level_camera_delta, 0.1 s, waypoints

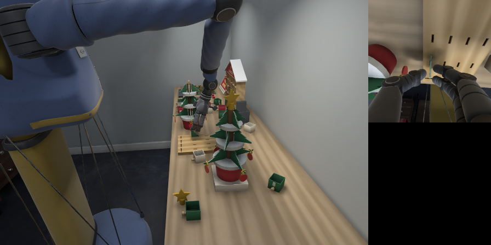R 26 532 1048, -35 94 0, 3 1 -100, 13, tips 0 -19 177, 15 17 178, -15 17 178. Base. Camera 611, -3 43 90, 100 6 0

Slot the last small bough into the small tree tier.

R500514500500502500501i500500500m500499500
